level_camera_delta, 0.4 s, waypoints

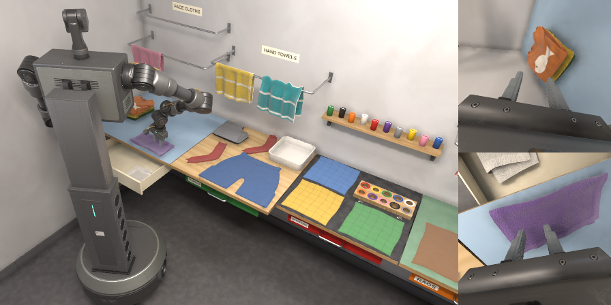R -397 1269 1800, -16 96 24, -76 -28 59, 36. L -667 1121 2072, 22 53 82, -17 85 -50, 45. Base. Camera 2112, 2 60 80, 100 -3 0

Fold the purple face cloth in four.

R550501486490495487500 L512485525504500501500 B500500500
